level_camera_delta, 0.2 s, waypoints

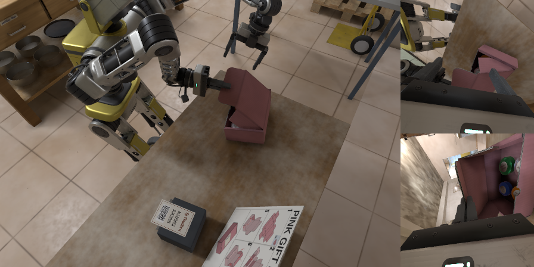R 80 655 648, 96 8 -26, -7 100 2, 2. L 136 634 769, -35 93 -12, 92 31 -26, 110. Base. Camera 846, -2 82 57, 100 2 0

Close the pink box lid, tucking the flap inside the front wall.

R501503500496500485498 L489500460500500500500 B500500500
